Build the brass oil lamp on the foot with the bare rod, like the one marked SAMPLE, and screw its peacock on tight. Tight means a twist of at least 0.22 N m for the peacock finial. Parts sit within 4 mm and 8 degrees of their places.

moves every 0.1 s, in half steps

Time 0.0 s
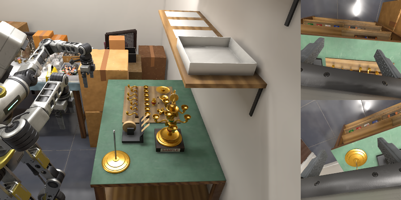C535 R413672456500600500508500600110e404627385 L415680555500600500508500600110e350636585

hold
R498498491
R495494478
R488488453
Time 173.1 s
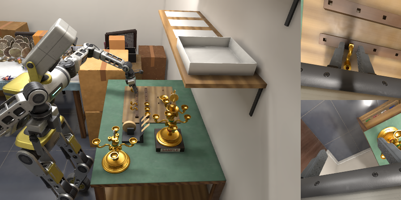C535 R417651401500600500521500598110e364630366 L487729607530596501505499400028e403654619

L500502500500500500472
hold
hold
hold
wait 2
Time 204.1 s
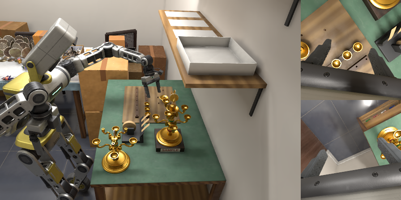C535 R417651401500600500521500598110e363630366 L518693546525593472427499431082e441642598

L546538603499438496500
L544544603499440496500
L544548601499444496500
L543550596499452496500
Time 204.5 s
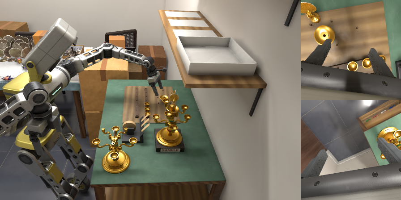C535 R417651401500600500521500598110e363630366 L529703571539591487470500405082e439646600

L540552586501466496500
L535550571500478498500
L523542542
L513530518
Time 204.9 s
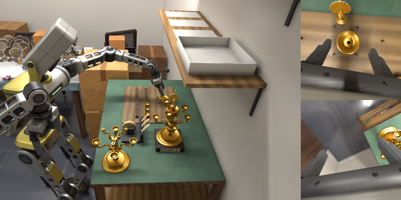C535 R417651401500600500521500598110e363630366 L536714586542591494487499401082e443650597

L505516505
L502506500
hold
hold
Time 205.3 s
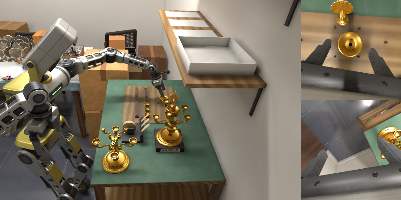C535 R417651401500600500521500598110e363630366 L537716586542591494487500401082e443652597

L503510496
L507524497500498500500
L511542498
L511552498
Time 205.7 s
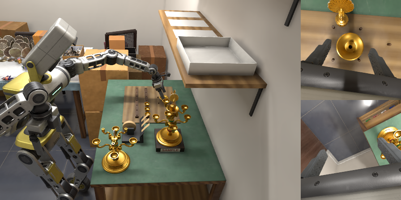C535 R417651401500600500521500598110e363630366 L538722586542591495488500401082e445654595

L509544497
L506528499
L504512501
L500504500
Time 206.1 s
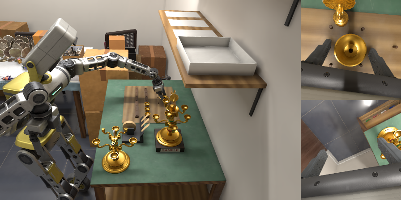C535 R417651401500600500521500598110e363630366 L539728586542591495488500401082e447657592

L500500500
hold
L500500500502500500460
L500500500502500500460
L500500500500500500460
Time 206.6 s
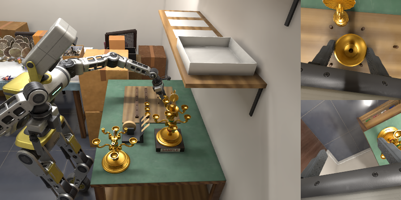C535 R417651401500600500521500598110e363630366 L539728586542591495488501401065e447657592

L500500500500500500490
L500500500500500500490
L500500500500500500490
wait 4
L500486500e500488502
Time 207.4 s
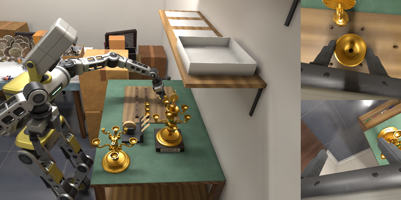C535 R417651401500600500521500598110e363630366 L539728586542591495488500401065e447657592

L499472496e497480506
L491452480e489472516
L480440462500504500500e482464521
L468436438500510500500
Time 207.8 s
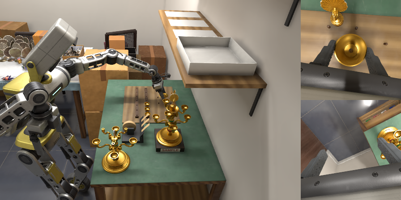C535 R417651401500600500521500598110e363630366 L537719582542591495487500401065e445651595

L459440420500514500500
L456446410500520500500
L455448407498524500500
L453450407498526500500
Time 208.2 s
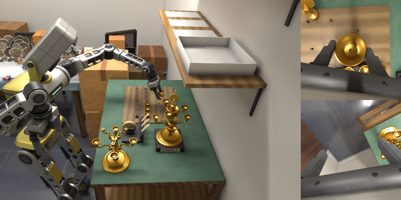C535 R417651401500600500521500598110e363630366 L528707563541591489473500404065e441646599

L453452407500528500500
L453454403500528502500e503476492
L453456403500528502500e506474489
L451456403500528500500e508480487
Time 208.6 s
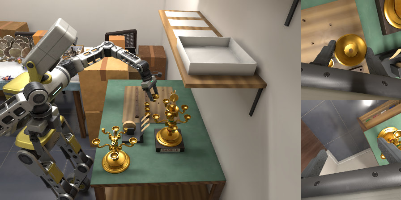C535 R417651401500600500521500598110e363630366 L519698546538591482457500410065e441641598

L451458405500528500500e513480482
L451458403500528500500e516476476
L451458403498528500500e519478473
L451460405498528500500e522478467
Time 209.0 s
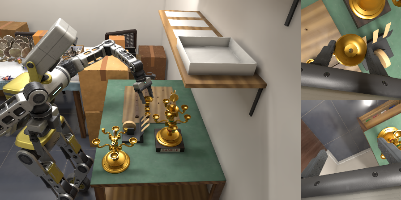C535 R417651401500600500521500598110e363630366 L507688522533591474437501422065e444637593

L451460405500528500500e525476460
L451462403500528500500e526474454
L451462403500528500500e525472449
L451462403500528500500
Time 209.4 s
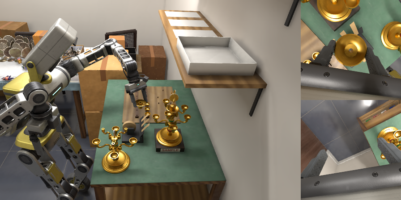C535 R417651401500600500521500598110e363630366 L497680501527591468422501437065e449631584

L451462403498528500500
L451464403498528500500
L451466403500528500500
L451468403500526500500
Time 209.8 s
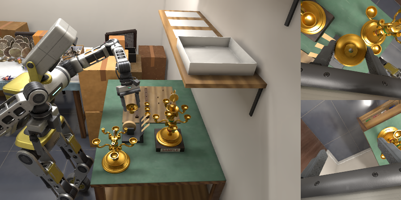C535 R417651401500600500521500598110e363630366 L486673480520591463411501455065e454626570

L452470401500526500500e515478423
L450472400498524500500e510478418
L449474402498522500500e506482418
L453482407500516500500e501488419
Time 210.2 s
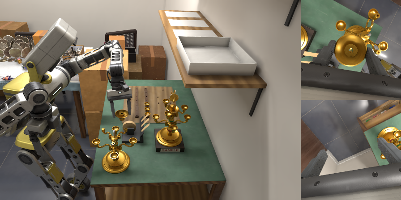C535 R417651401500600500521500598110e363630366 L475667459513591460404501472065e457622552

L459492418500510500500e498490425
L473508445
L488518476
L497516495
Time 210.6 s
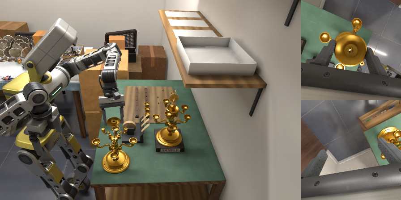C535 R417651401500600500521500598110e363630366 L469668446511591459403501476065e457621541

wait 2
L500498500
hold
L500502500
L500508500
